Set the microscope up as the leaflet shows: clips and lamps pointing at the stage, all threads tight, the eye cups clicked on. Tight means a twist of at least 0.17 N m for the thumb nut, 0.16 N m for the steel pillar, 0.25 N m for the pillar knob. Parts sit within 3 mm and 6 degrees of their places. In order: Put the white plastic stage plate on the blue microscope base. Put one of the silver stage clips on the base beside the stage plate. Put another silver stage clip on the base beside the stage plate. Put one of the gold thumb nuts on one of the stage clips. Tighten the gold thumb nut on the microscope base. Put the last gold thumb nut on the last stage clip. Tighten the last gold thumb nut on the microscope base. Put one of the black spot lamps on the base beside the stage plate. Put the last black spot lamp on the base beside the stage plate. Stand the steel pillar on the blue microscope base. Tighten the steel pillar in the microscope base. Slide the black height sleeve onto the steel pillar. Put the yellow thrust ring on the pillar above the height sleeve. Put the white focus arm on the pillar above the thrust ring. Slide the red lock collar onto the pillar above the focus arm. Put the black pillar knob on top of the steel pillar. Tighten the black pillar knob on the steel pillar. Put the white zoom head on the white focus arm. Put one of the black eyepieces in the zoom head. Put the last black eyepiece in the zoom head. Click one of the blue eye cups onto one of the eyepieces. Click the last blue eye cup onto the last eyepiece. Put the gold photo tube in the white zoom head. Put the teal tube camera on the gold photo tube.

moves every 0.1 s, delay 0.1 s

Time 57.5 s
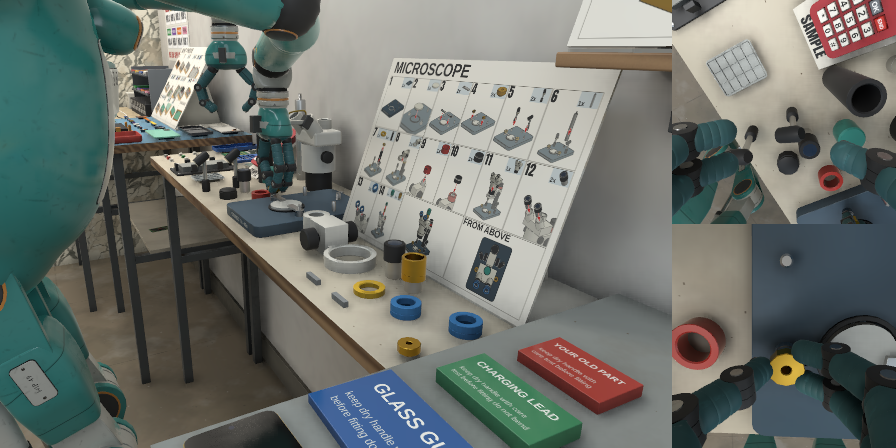C519 R469563505498600498550500413013t500484645i512513646m488514646e484487434 L439533558500600500600500499058t500538636i512463637m488463637e367469575

R500501498500556500500
R500501498500555499500
R500501498499555500500
R500501498500556500500
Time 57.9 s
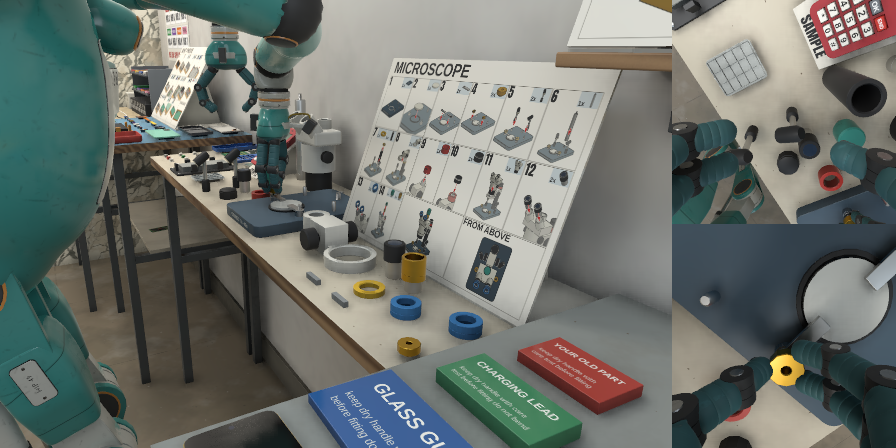C519 R469563505498600501468500405013t500484645i512513646m488515646e484489432 L439533558500600500600500499058t500538636i512463637m488463637e367469575

R500501498500556500500
R499501499500555500500
R499501499500555500500
R499501499500556500500
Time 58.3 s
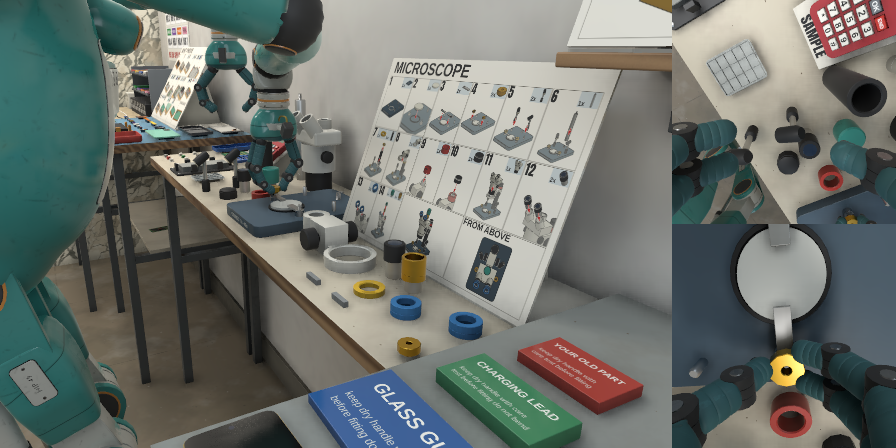C519 R469563505499600503408500461013t500484645i512513646m488515646e485492430 L439533558500600500600500499058t500538636i512463637m488463637e367469575

R499501499500556500500
R499501499500555500500
R499501500500555500500
R499501500499552500500t500516493i500489496m500488496
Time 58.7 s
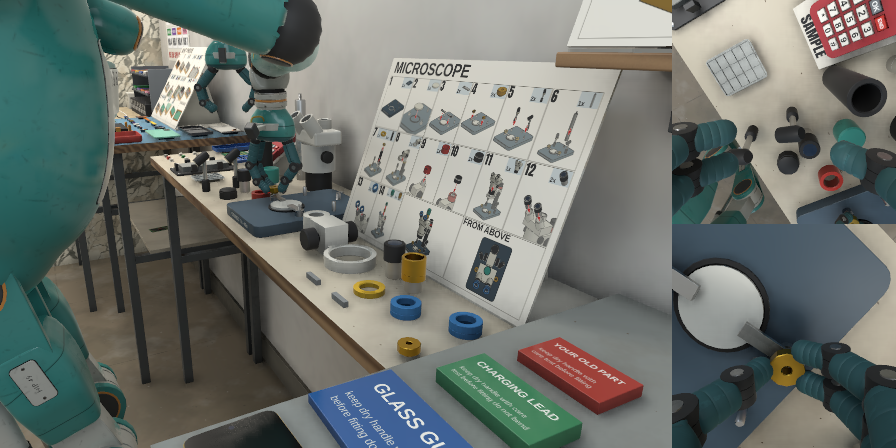C519 R469563504501600503410499543013t500484645i512513646m488515646e484495429 L439533558500600500600500499058t500538636i512463637m488463637e367469575

R500500500498532501500t500505498i500496499m500496499
R501499499497508502500t500499500i500501500m500501500
R502499500498478501500t500498500i500502500m500502500
R502499500499455501500t500497500i500502500m500502500
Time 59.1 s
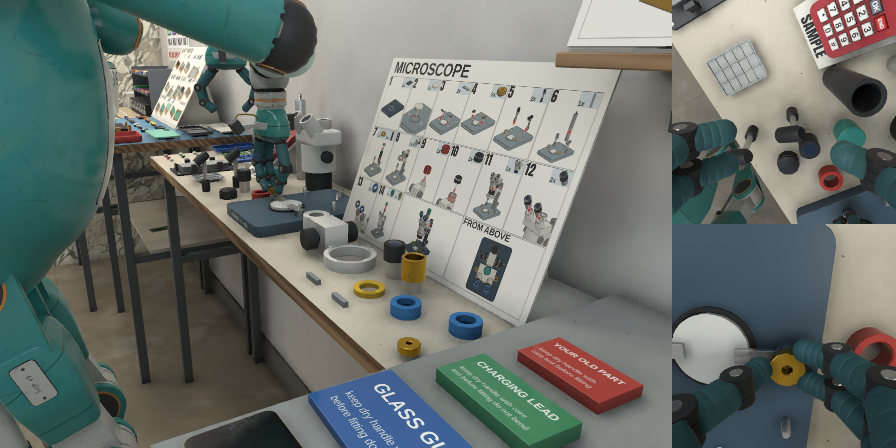C519 R469563504500600500440500580015t500483645i512515647m488516647e483497430 L439533558500600500600500499058t500538636i512463637m488463637e367469575

R501499501500445501500t500496500i500503500m500504500
R501500501500444500500t500493500i500507499m500507499
R500500501500444500500i500507499m500507499
R499500502500444501500i500505500m500504500
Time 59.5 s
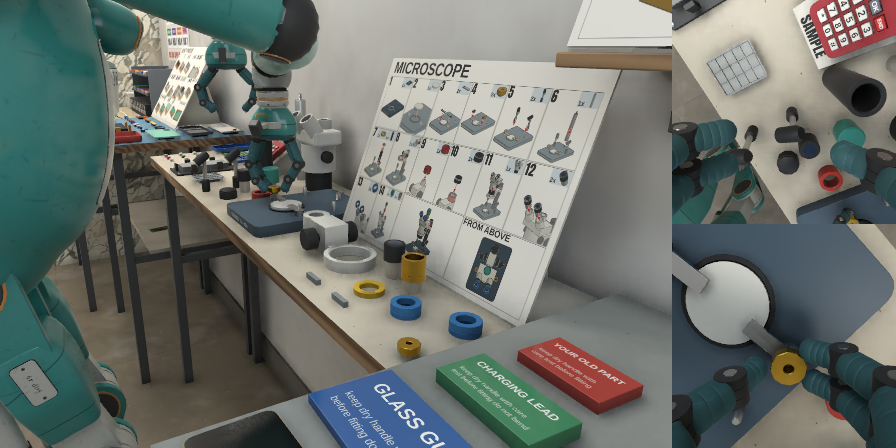C519 R470563504500600499401500517024t500479645i512519647m488520647e483493432 L439533558500600500600500499058t500538636i512463637m488463637e367469575

R499500502500444501500
R499500502500444500500
R499499501500443500500
R499500500500443501500
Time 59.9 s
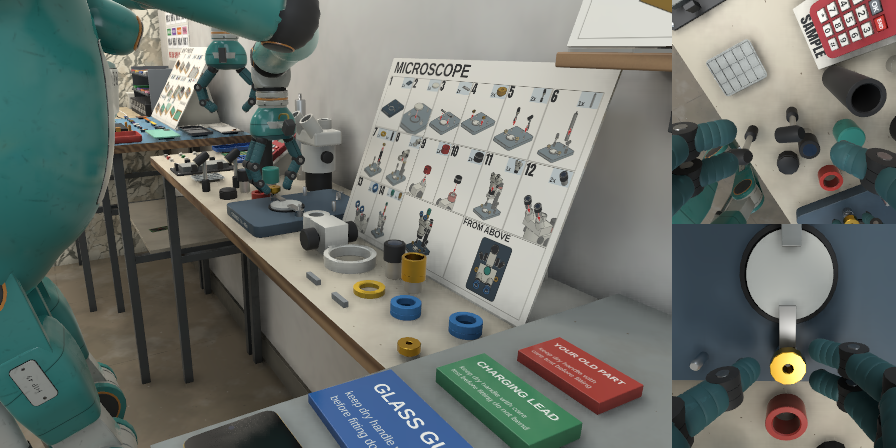C519 R469563505501600499423500437032t500475645i512524647m488525646e483490433 L439533558500600500600500499058t500538636i512463637m488463637e367469575

R499500501500444501500
R499500501500445500500
R498500500500444500500
R498500499500444501500
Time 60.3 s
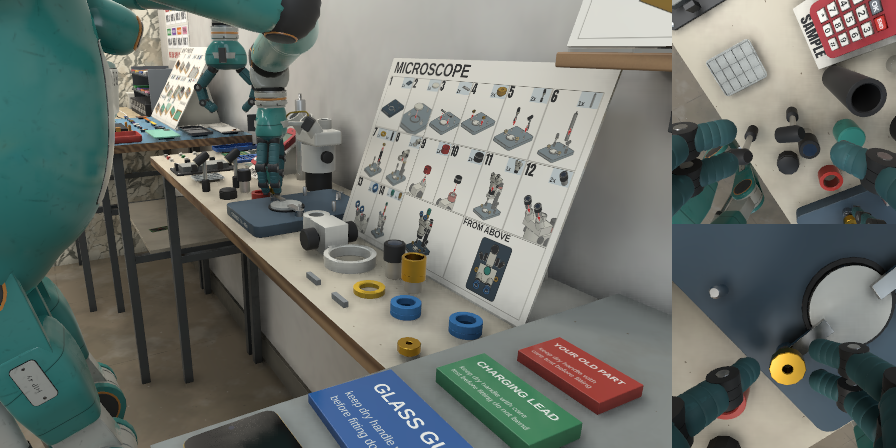C519 R469563505501600500498500400032t500475645i512525647m488525646e484487434 L439533558500600500600500499058t500538636i512463637m488463637e367469575

R499500499500444501500
R499500499500443501500
R499500499500444501500
R499500499500444500500
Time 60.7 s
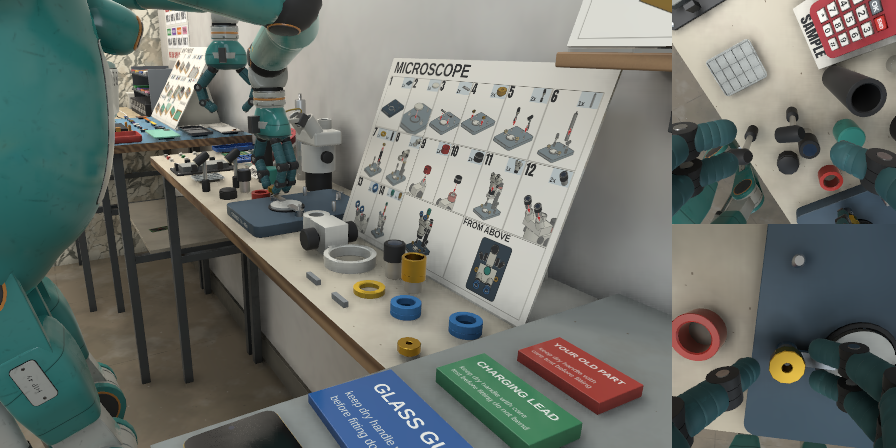C519 R468563505501600500574500433032t500475645i512525647m488525646e484485434 L439533558500600500600500499058t500538636i512463637m488463637e367469575

R500500499500444500500
R500500499500444501500
R501500498500444501500
R501500498500444500500
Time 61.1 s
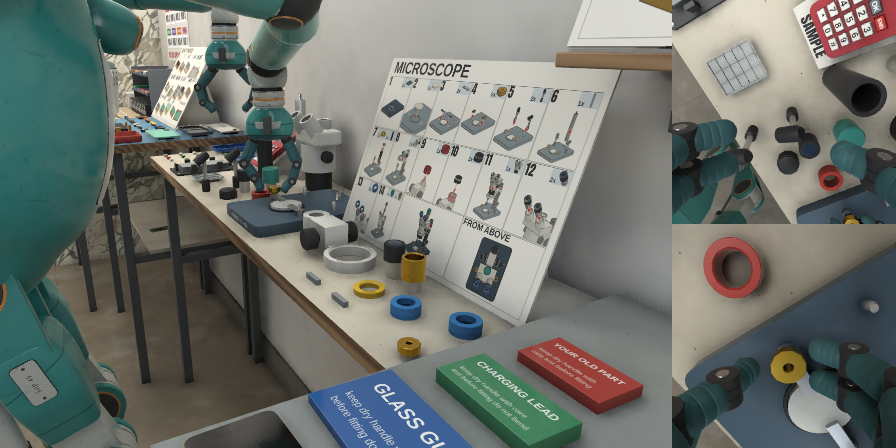C519 R468563505500600500599500512032t500475645i512525647m488525646e485483434 L439533558500600500600500499058t500538636i512463637m488463637e367469575

R501500499500444500500
R501500499500448501500
R501500500500467501500
R500500500500489500500t500503500i500496500m500496500
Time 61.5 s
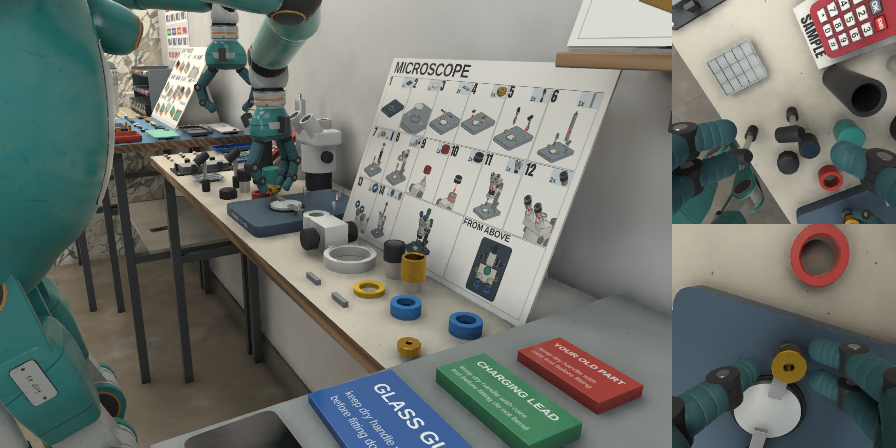C519 R468563504500600500557500582032t500475645i512525647m488525646e485482434 L439533558500600500600500499058t500538636i512463637m488463637e367469575

Rt500504500i500495500m500495500
Rt500504500i500495500
Rt500504500i500495500m500495500
Rt500504500i500495500m500495500
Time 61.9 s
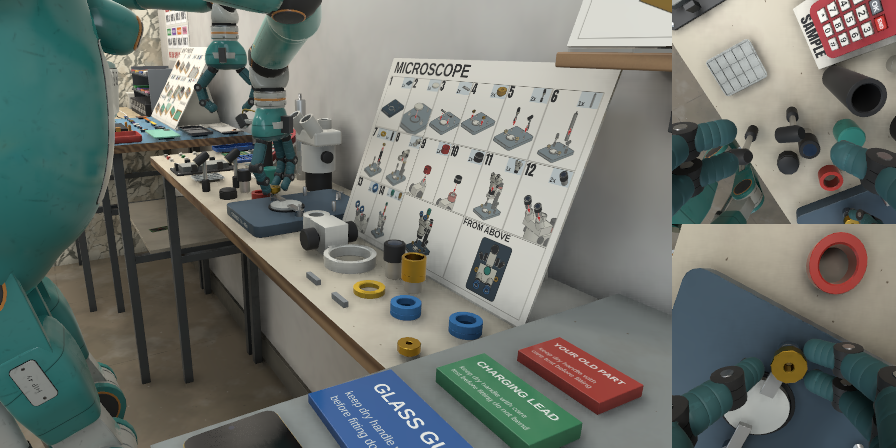C519 R468563504500600500549500587025t500479645i512521647m488521646e485482434 L439533558500600500600500499058t500538636i512463637m488463637e367469575

Rt500504500i500495500m500495500
Rt500504500i500499500m500495500
Rt500504501m500501500
R499500500500504500500t500502499i500496499m500497499
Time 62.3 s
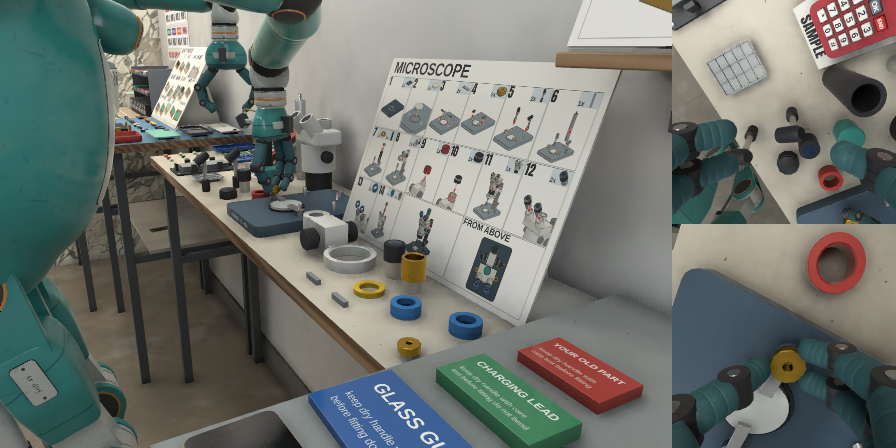C519 R468563504500600500549500587018t500483645i512518647m488517647e485482434 L439533558500600500600500499058t500538636i512463637m488463637e367469575

R499500500500523500500t500510496i500489496m500491496
R499500501500544500500t500517491i500483493m500483493
R499500501500554500500t500519491i500482493m500482493
R499500501500556499500
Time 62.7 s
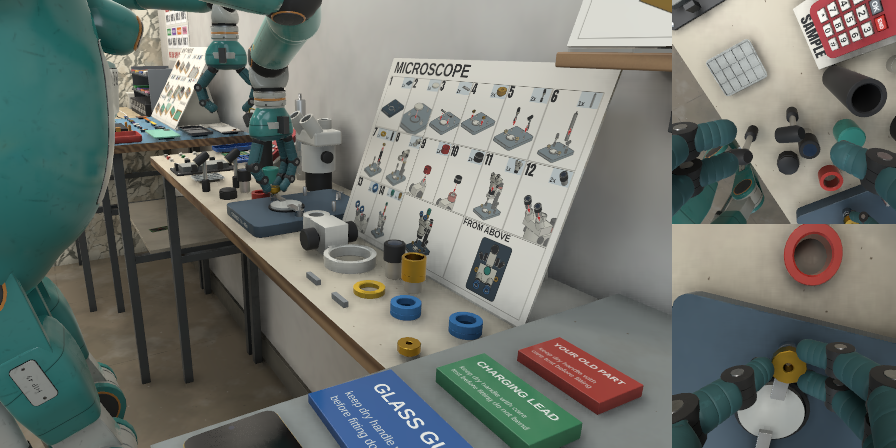C519 R468563504500600500576500565014t500485645i512516646m488516646e485482434 L439533558500600500600500499058t500538636i512463637m488463637e367469575

R500500501500557499500
R500500501500557500500
R500499501500556500500
R500500501500556499500
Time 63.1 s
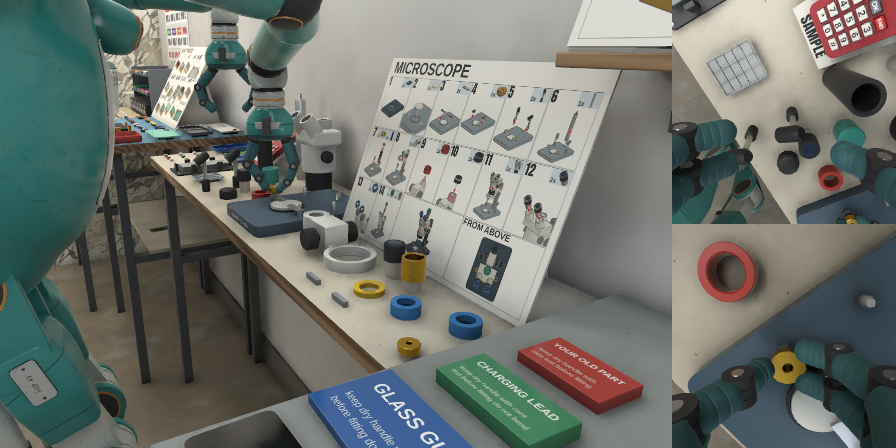C519 R468563505500600500599500484013t500485645i512515646m488515646e485484434 L439533558500600500600500499058t500538636i512463637m488463637e367469575

R501500501500556499500
R501499501500556500500
R501500501500556500500
R501500501500557499500e498508498
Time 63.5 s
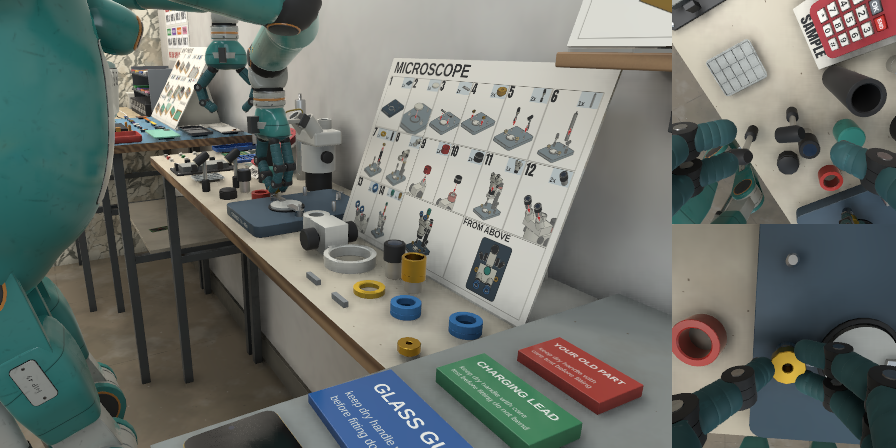C519 R468563505501600500553500415013t500485645i512515646m488515646e484486434 L439533558500600500600500499058t500538636i512463637m488463637e367469575

R502500500500557499500
R502500500500556500500
R502500499500556500500
R502500499500556499500
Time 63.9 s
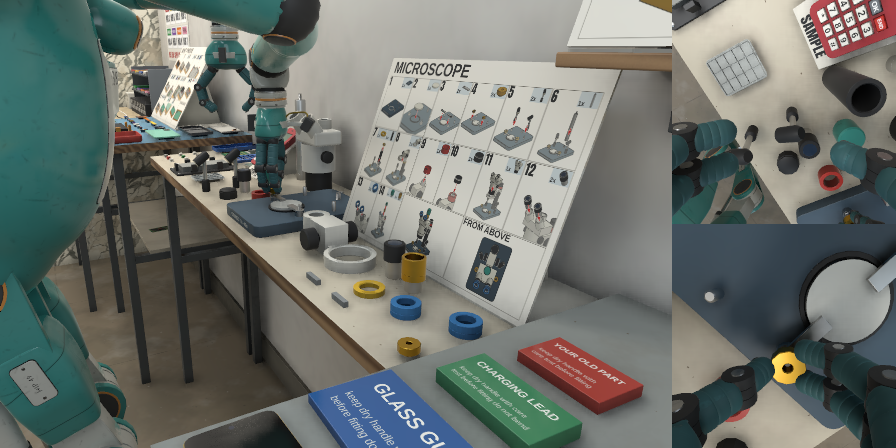C519 R469563505500600499470500404013t500485645i512515646m488515646e483489434 L439533558500600500600500499058t500538636i512463637m488463637e367469575

R501500499500556499500
R501500498500556499500
R501500498500556500500
R501500498500556500500
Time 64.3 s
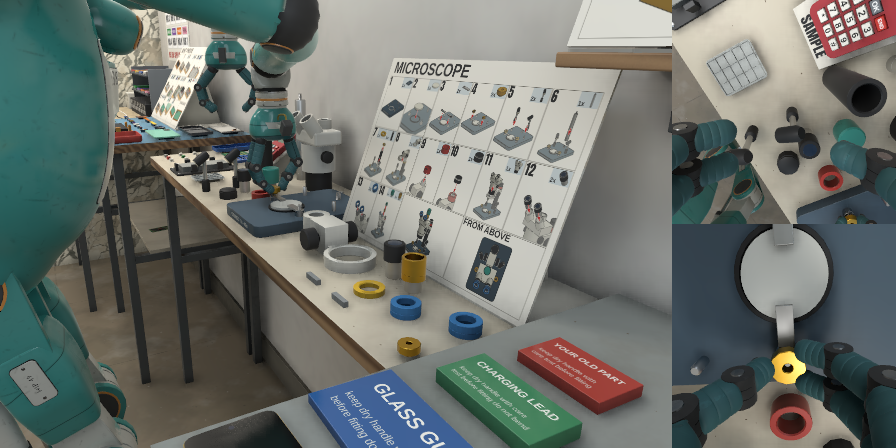C519 R469563505501600500408500460013t500485645i512515646m488515646e483491433 L439533558500600500600500499058t500538636i512463637m488463637e367469575

R500500498500556499500
R500500498500557499500
R500500498500557500500
R499500498500552500500
